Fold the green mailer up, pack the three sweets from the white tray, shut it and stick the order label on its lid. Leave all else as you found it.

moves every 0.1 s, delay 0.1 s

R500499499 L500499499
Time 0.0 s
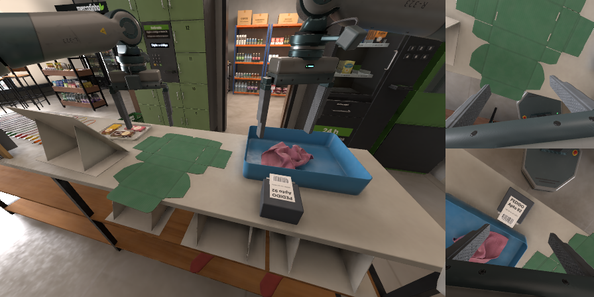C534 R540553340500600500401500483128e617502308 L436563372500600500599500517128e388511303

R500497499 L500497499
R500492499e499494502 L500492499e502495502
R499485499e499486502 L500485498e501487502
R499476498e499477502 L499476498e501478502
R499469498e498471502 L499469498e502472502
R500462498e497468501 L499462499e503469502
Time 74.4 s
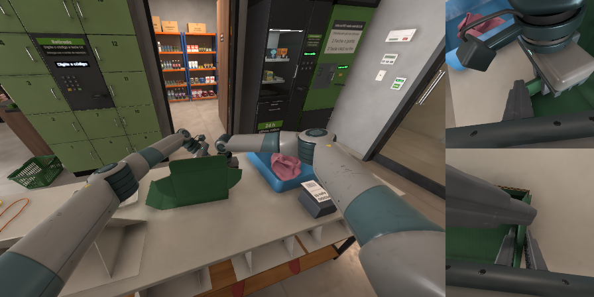C534 R502658390500600500598500518019e573569350 L499640404572569496487507401000e421586328

L500509498
L502498499
L501487498
L500477498e498483504
R500498498501500500495 L499476497e497482504
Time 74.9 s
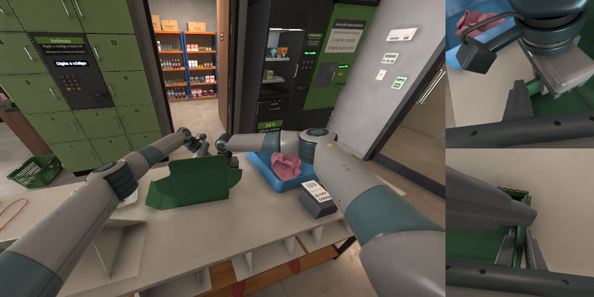C534 R502658389500600499598500518019e574569348 L499638402571571495487506401000e420583326

Le499488502
L499491496
hold
hold
hold
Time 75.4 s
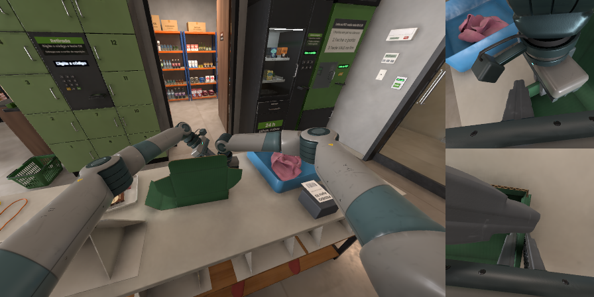C534 R502658388500600500598500518014e574568348 L499633402570571495488506401000e418580327

hold
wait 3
R500500498 L499499497
R501499498 L499499496
hold
hold
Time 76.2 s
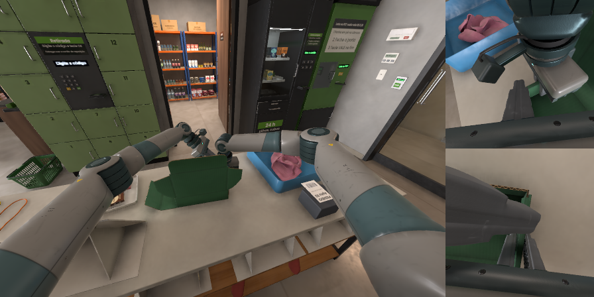C534 R502658388500600500598500518014e574568348 L499633402570571495487506401000e417580326

hold
hold
Le506498502
Le505491503
Le505486504
Le505483504
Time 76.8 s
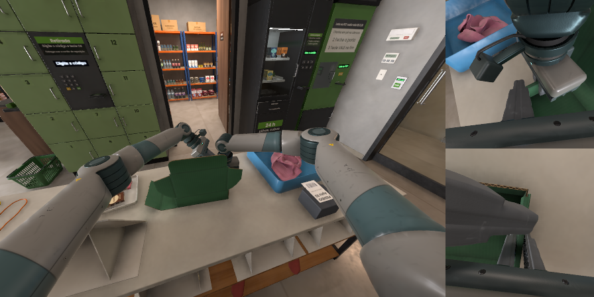C534 R502658388500600500598500518014e574568348 L499634401570571495487506401000e417578327

Le506482504
Le507481504
Le508480504
hold
Le508489503
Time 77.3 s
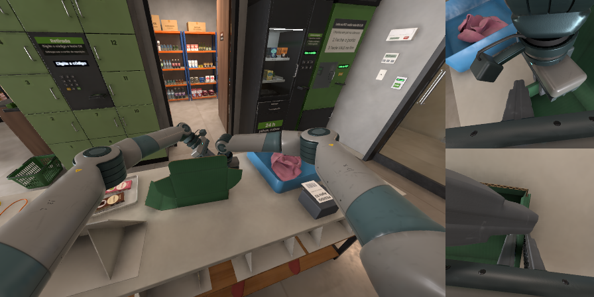C534 R502658388500600500598500518014e574569348 L499634401570571495487506401000e417570328

hold
hold
hold
hold
hold
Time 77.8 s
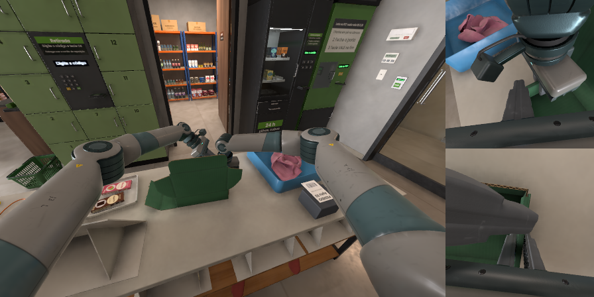C534 R502658388500600500598500518014e574568348 L499633401570571495487506401000e417568328

R500499499500500500495 L479489491505506502500e485499498
R500499499500500500486 L459481484509512505500
L438478479513518507500
L428482475515520507500
L424489474515521508500e448487482
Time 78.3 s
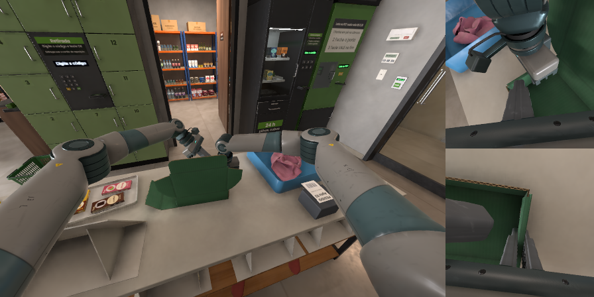C534 R502658388500600500598500518009e574569348 L482628396564576494470517406000e405564324

L422494474515521508500e449486479
L422497474515522508500e451487476
L422500473515522508500e453490476
L423501472515522508500e453493473
L424503471515521508500e453493470
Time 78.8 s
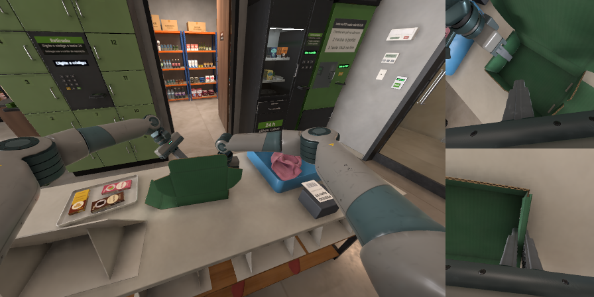C534 R502658388500600500598500518009e575568348 L456627388555583493446529421000e384558315

L424504470515521508500e453496467
L424506470515521508500e454497464
L424506469515521508500e456500464
L425507470515521509500e459498463
L428511471515521509500e462502463
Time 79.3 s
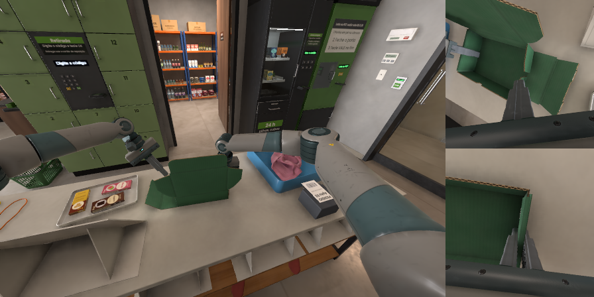C534 R502658388500600500598500518009e575568349 L427630377545589497425537445000e365556300

L433518474515521509500e467507466
L444532479515522508500e474516472
L455545485514521508500e481522479
L469547491512517507500e489521487
L480540495509513505500
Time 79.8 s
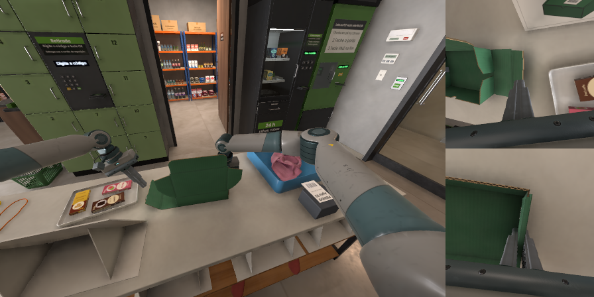C534 R502658388500600500598500518009e575569349 L406642370536593504410536475000e354561289

L489525498506508503500
hold
hold
hold
hold
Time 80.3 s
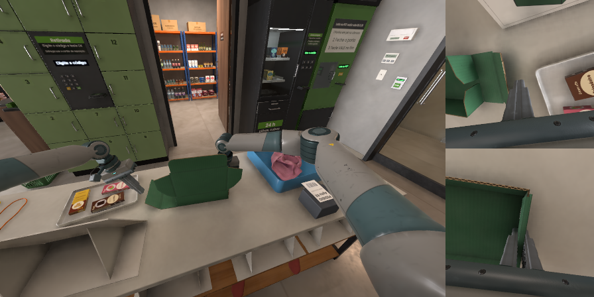C534 R502657388500600500598500518009e575568349 L403648370534594506408535483000e353563287

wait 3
R502499499 L503498499
hold
L503498500
R502499499
hold
hold
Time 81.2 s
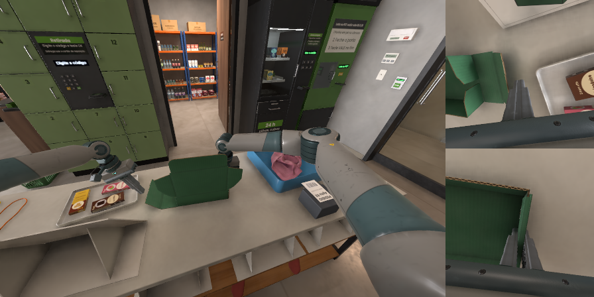C534 R502657388500600500598500518009e575568349 L404648370534594506408535483000e353563287

L504508499500500499500
L507517500501500498500
L510525500501500496500
L511527501501500496500
L515519502501500496500
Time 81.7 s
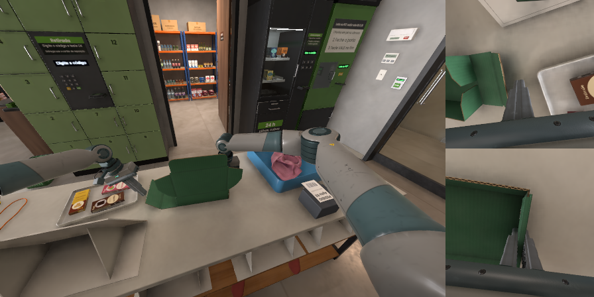C534 R502657388500600500598500518009e575568349 L406654370537593506409537483000e354568288

L519508503501500496500e508508510
L522495503
L523485503
L524479503
L525477503
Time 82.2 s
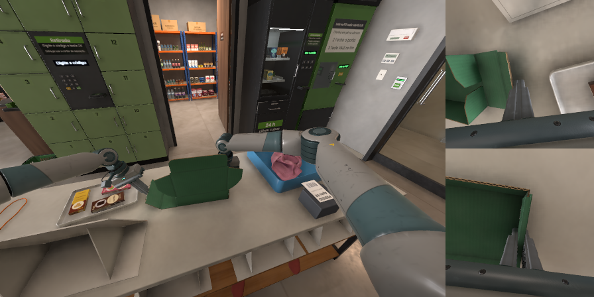C534 R503658388500600500598500518009e575568349 L413654372540591507410541484000e356568290

L525477504
L526476504500500500510
L525474504500500500507
L526474504500500499507
L528476504e511488513
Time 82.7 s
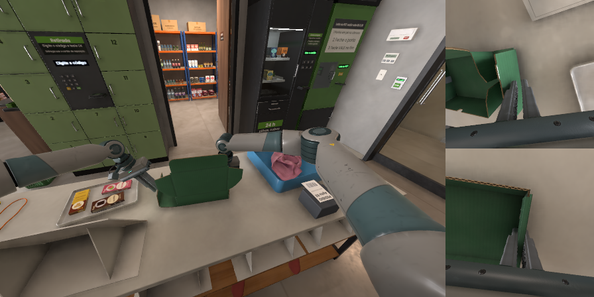C534 R503658388500600500598500518009e575568349 L422645374540591507410541484009e358564294

L531480504501500498535
L533487504
L533493505500500499521
L532498505
L529501505
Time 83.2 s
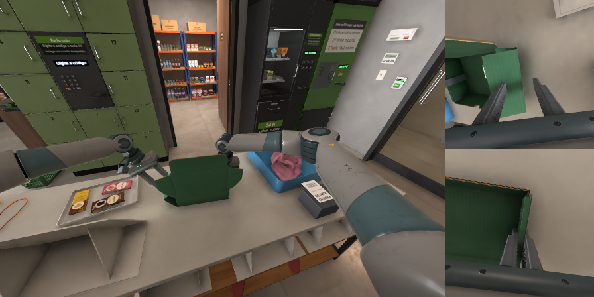C534 R503658388500600500598500518009e575568349 L434640376541591507411542484058e363562298

L521502503
hold
hold
hold
hold
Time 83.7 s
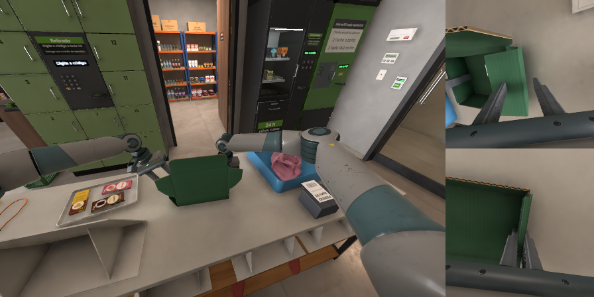C534 R502658388500600500598500518009e575568349 L438641377542591507411542484058e365562301

hold
L506501500501500497500
L511502501501500494497
L514502501501500496500e504506503
L513502501500500500490e509499508
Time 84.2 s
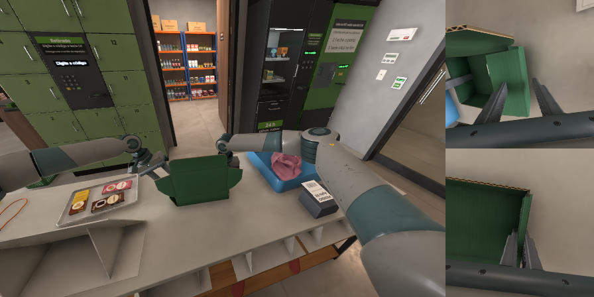C534 R503658388500600500598500518009e575568349 L440642377545589508413546484055e365564301

L512501501500500505500
L511501501499500508487
L509503500498500512500
L507506500497500515492
L505511499496500519500
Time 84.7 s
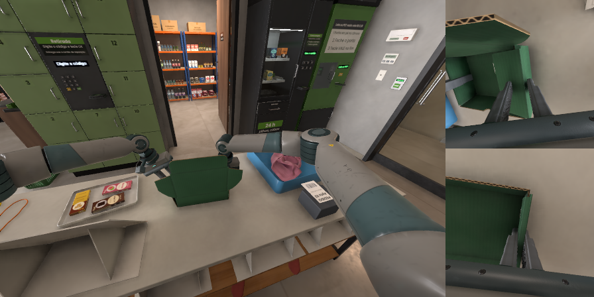C534 R503659388500600500598500518009e575569349 L444643378534594506408535483025e371561306

L503517499496500522496
L501523499495500524500e546489531
L500526499496500524500e548491530
L499526499496500521500
L499525499498500516500
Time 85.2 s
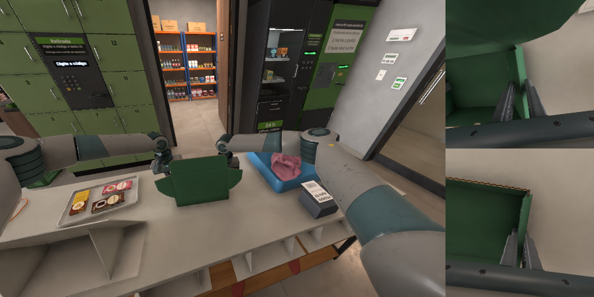C534 R502658389500600500598500518009e575569349 L445649378509600502402509482023e385555316

L498524499498500511500
L497523498499500506490
L496518498499500502492
L497513498500500500491
L497511498500500500484
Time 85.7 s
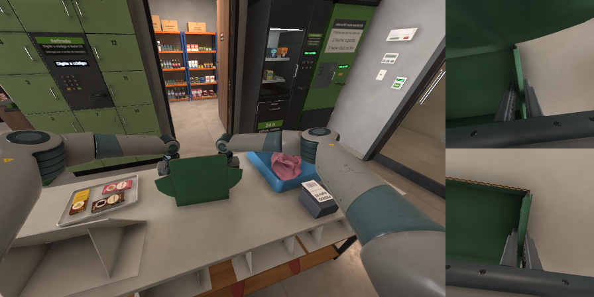C534 R502658389500600500598500518009e575569349 L444655378500600500402500482012e390556319

hold
hold
hold
hold
hold
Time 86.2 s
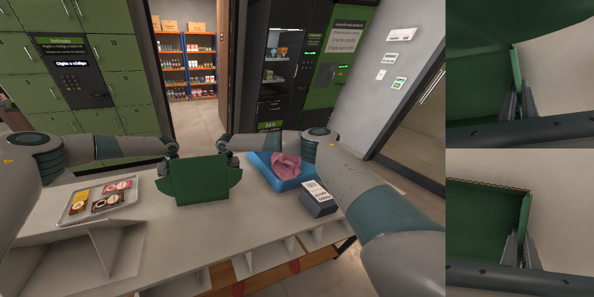C534 R502658389500600500598500518009e575568349 L443655378500600500402500482008e390556319

hold
R498498499500500500523 L500503499
R497494499500500500524 L500501499
R498474499
R499452499
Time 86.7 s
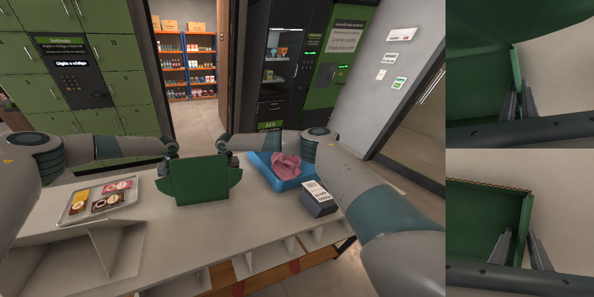C534 R502656388500600500598500518033e574568349 L443655378500600500402500482008e390556318

R500433499e503464500
R498428500499501500497e498461500 L500501498
R485442504494509503500
R470462510488517506495
R456478515484525508500
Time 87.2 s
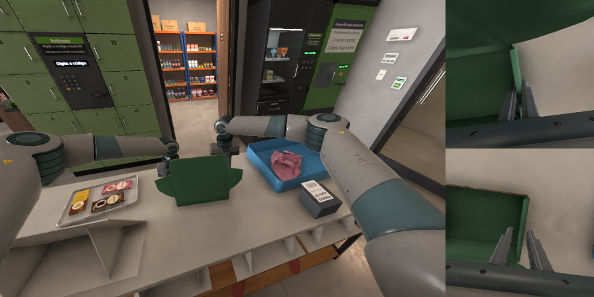C534 R499634390497600496599503511025e573556349 L443655378500600500402500482008e390556319

R449486517482528510495
R446490515482530510500
R445492512482531511496
R444496507482531510500e443519498
R443498503482531511495e447518497
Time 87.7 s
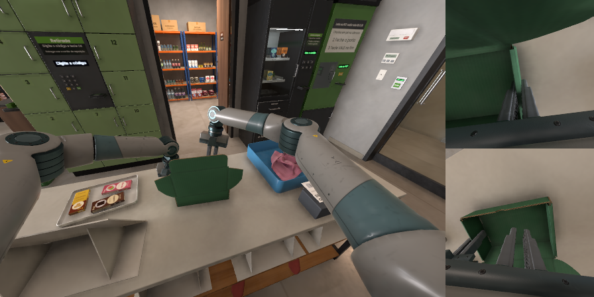C534 R479630395479595477595514471016e553562350 L443655377500600500402500482008e390556318

R442501498482530511500
R442503494482531511500
R441504492482531511500
R441504491481531510489
R442505492482530510500
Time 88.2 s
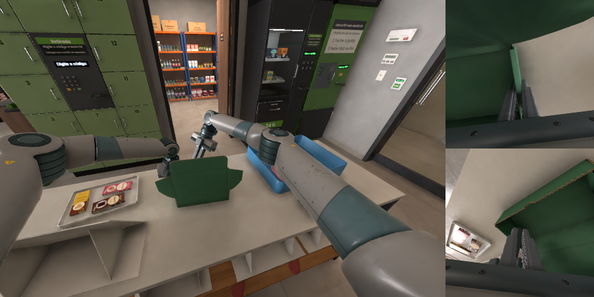C534 R457633395455584468573514433000e540571348 L443656377500600500402500482008e390557318

R445505491483528510500e484522495
R455506492486524509500
R466507492489519507500
R480509493493512505500
R490510493 L500501500500500500508
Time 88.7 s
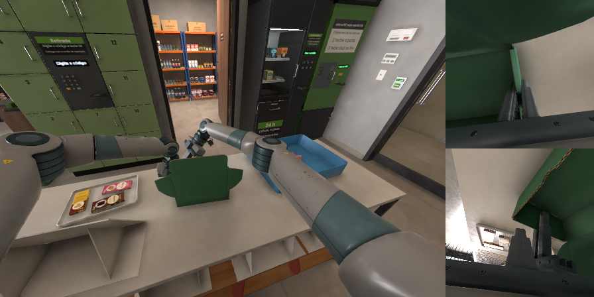C534 R440635392437572470548505413000e537577347 L443655377500600500402500482008e390556318

R497511494
R500511496
R503512498
R504512499
R505513499
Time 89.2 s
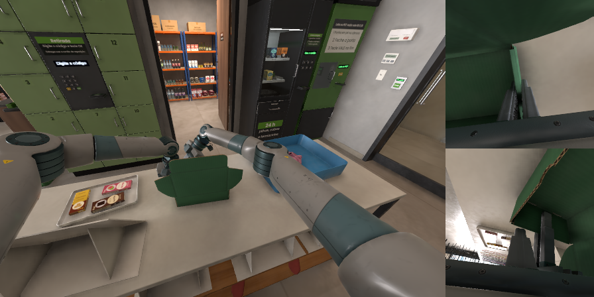C534 R439638391436571470547505412000e538581347 L443655378500600500402500483008e390556319

R506516499
R507520500
R508523500
R508524500
L500500499500500500510
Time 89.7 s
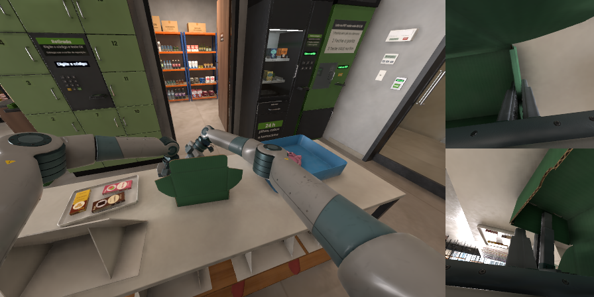C534 R439639392434569470547507412000e538583348 L443655379499600500402500483009e391557320

hold
hold
hold
hold
L500500502500500500491
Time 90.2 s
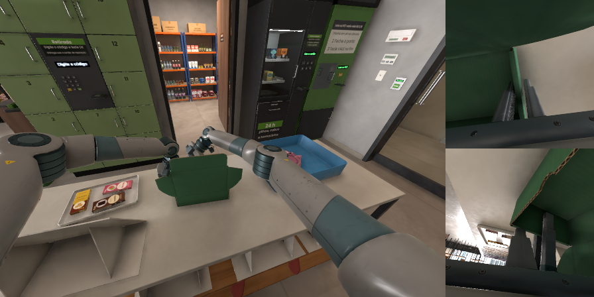C534 R440639393433568470547507412000e538583348 L443655378500600500402500482019e390557320

hold
L500500501
hold
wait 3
R505507499 L500500501500499500510
R505493500
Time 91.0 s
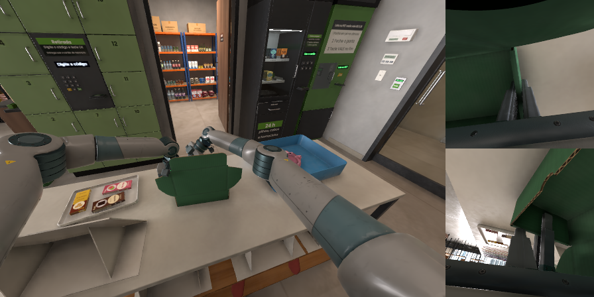C534 R439639392433568470547507412000e538583348 L443655378499600500402499482018e390557320

R514479505500502494500
R526467512500504494510e518474507
R541462522499507495507e524470508
R553467529498510494503 L502495497
R562476533497515492500 L501489498
